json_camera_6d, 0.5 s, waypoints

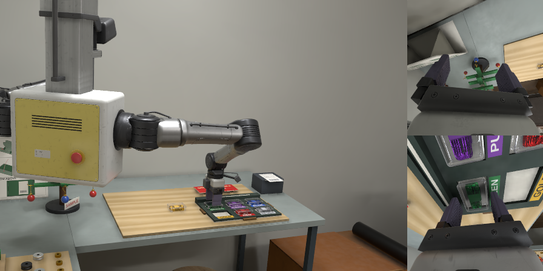R 42 276 1925, -7 97 21, 37 22 -90, 59. L -614 -76 2038, -7 97 22, 99 9 -12, 94. Base. Camera 1493, 7 -97 -22
{"right": {"position": [0.042, 0.276, 1.925], "rotation": [0.925, -0.020, 0.379, 0.373, 0.223, -0.900], "gripper": 0.059}, "left": {"position": [-0.614, -0.076, 2.038], "rotation": [0.141, -0.206, 0.968, 0.988, 0.094, -0.124], "gripper": 0.094}, "base": [0.000, 0.000, 0.000]}

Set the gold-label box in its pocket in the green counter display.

{"right": {"position": [-0.049, 0.253, 1.897], "rotation": [0.925, -0.020, 0.378, 0.373, 0.223, -0.900], "gripper": 0.066}, "left": {"position": [-0.614, -0.076, 2.038], "rotation": [0.141, -0.206, 0.968, 0.988, 0.094, -0.124], "gripper": 0.094}, "base": [0.000, 0.000, 0.000]}
